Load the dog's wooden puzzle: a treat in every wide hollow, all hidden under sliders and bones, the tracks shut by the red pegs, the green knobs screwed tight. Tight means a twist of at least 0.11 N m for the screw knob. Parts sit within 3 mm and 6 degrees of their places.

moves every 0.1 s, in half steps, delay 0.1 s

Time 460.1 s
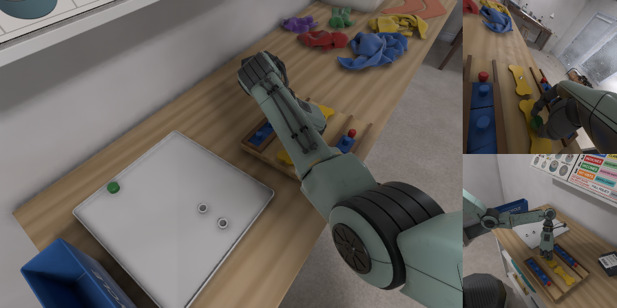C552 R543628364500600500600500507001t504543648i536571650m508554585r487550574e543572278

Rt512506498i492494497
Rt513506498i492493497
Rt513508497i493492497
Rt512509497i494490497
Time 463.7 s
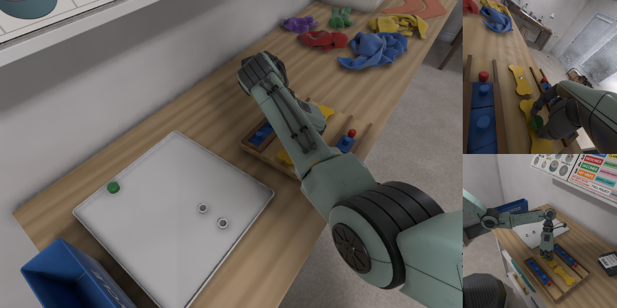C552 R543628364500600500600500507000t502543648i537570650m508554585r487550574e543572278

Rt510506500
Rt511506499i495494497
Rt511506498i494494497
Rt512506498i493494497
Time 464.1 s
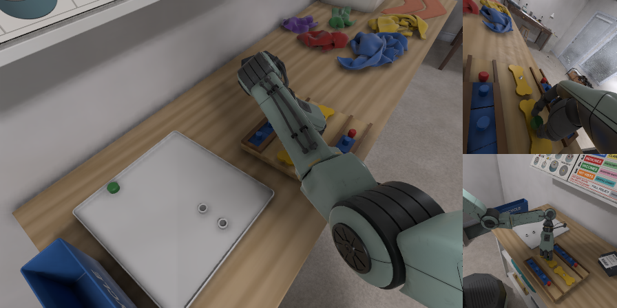C552 R543628364500600500600500507003t505541649i534572651m508554585r487550574e543572278

Rt513507497i493493497
Rt513508497i493492497
Rt512510497i493491497
Rt511511497
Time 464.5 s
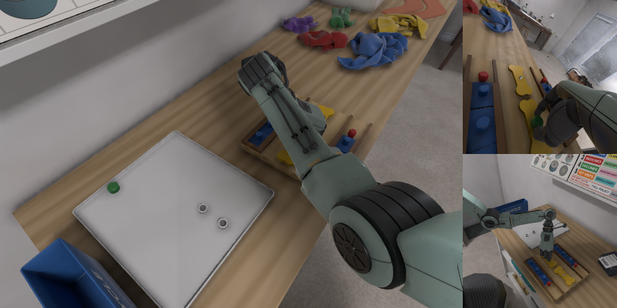C552 R543629364500600500600500507010t514536648i526578651m508554585r487550574e543572278

Rt504499500i496501500
Rt501496500i499503500
Rt500495500i500504500
Rt496496500i504502500
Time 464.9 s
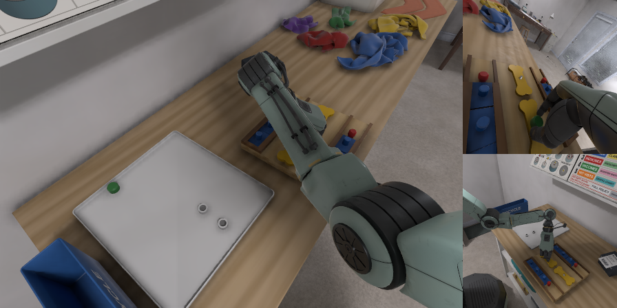C552 R543628364500600500600500507015t519534649i521581651m508554585r487550574e543572277

Rt489500500i510499500
Rt483506500i515494500
Rt483510499i515491499
Rt491510499i508491499
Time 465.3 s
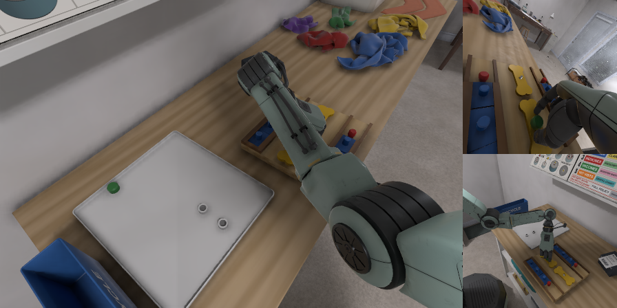C552 R543628364500600500600500507014t506534649i533579651m508554585r487550574e543572278

Rt501511499i500490498
Rt508511500i494489498
Rt510511499i494489497
Rt510506500i495493498
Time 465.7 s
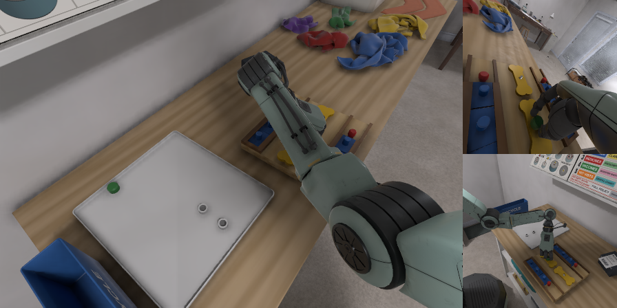C552 R543628364500600500600500507000t502544648i536570650m508554585r487550574e543572278

Rt510505500i495494498
Rt511505499i494494497
Rt512505498i493494497
Rt513506498i492494497
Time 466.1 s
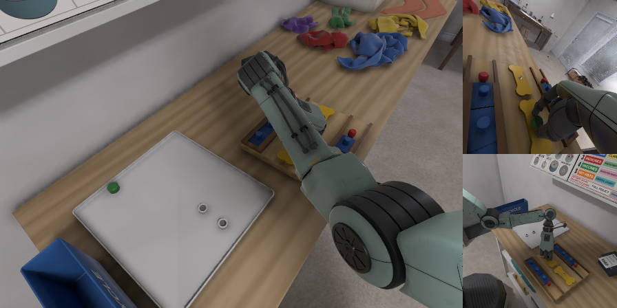C552 R543628364500600500600500507003t505541649i533573650m508554585r487550574e543572278

Rt514507497i493493497
Rt513509497i493491497
Rt512510497i495490497
hold
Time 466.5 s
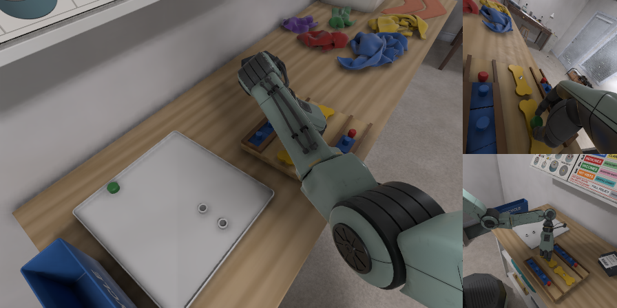C552 R543628364500600500600500507011t515536648i524578651m508554585r487550574e543572278

Rt503497500i498502500
Rt500494500i499504500
Rt498495500i502504500
Rt492498500i508501500
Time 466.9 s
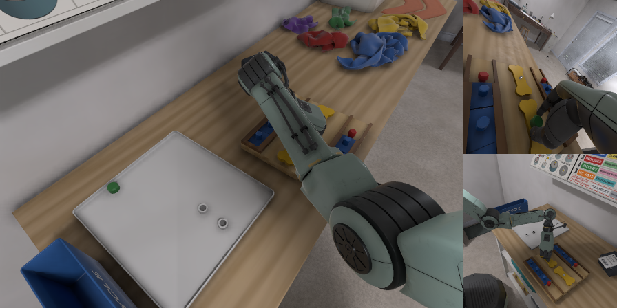C552 R543628364500600500600500507016t519533648i521582651m508554585r487550574e543572277

Rt485504500i514496500
Rt483509500i516492500
Rt488510500i511491500
Rt497510500i503491499
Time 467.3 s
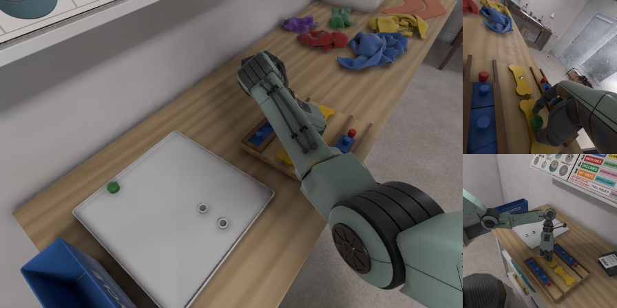C552 R543628364500600500600500507010t503536649i537577651m508554585r487550574e543572278

Rt506511499i496489498
Rt509512499i493488497
Rt510507500i495493498
Rt510506500i495494498
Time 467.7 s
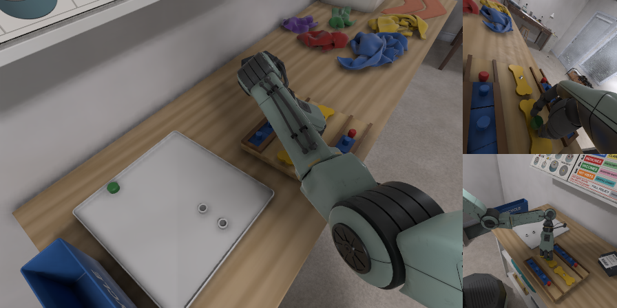C552 R543628364500600500600500507000t502543648i536570650m508554585r487550574e543572278

Rt511505499i494494497
Rt512505498i494494497
Rt513506498i493493497
Rt513507497i493493497
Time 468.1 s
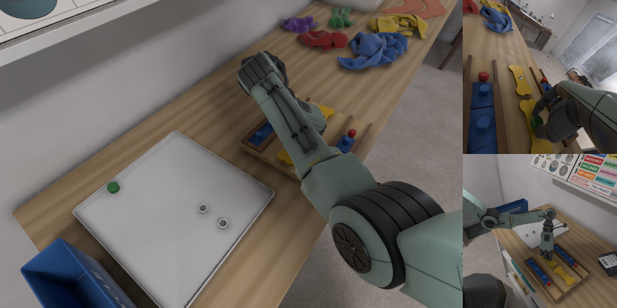C552 R543628364500600500600500507006t507539649i532574651m508554585r487550574e543572278

Rt512509497i492492497
Rt511510497i493491497
Rt509511497
Rt503498500i497501500
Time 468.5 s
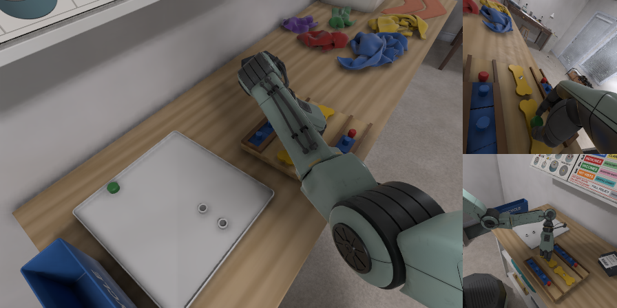C552 R543629364500600500600500507011t517536649i522579651m508554585r487550574e543572278

Rt501495500i499504500
Rt499495499
Rt495497499i505502499
Rt488502500i512498500
